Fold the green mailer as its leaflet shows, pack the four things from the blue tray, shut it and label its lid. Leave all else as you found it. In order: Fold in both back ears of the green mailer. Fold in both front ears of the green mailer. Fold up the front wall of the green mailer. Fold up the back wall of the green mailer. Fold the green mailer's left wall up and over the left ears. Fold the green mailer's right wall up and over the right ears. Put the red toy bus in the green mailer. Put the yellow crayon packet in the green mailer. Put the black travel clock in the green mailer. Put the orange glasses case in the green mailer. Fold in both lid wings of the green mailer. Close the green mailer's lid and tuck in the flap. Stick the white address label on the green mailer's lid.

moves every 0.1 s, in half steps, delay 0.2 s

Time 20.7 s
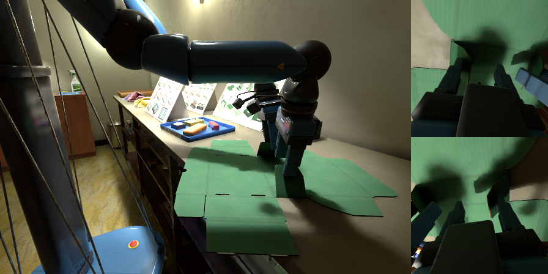C519 R549554356501599515495515401060e467493348 L552554389517597485495486401060e469490431

R397508469 L400510538507502510500
R397518467 L401518543506500510500
R403528462502500501500 L406528546504500509500
R407536461504500501500 L409538549502500509500
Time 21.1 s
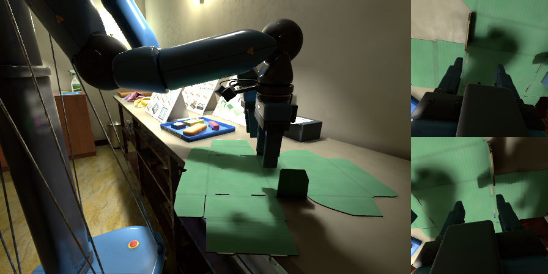C519 R533551350501600508494508400060e453502347 L536551396511599492494493400060e458499436

R410538460506500502500 L411542550502500509500
R408538459506500502500 L411542550502502509500
R408538457504500499500 L411540550502502509500
R415536461504500499500 L416536547502500509500
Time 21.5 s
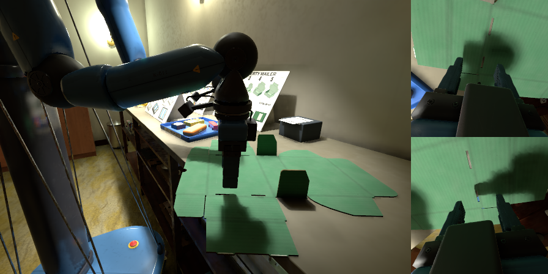C519 R512558342501599511494511401060e433509346 L516559407505600494495494400060e441508444

R448520477 L448522529
R481506493 L483508510
hold
hold
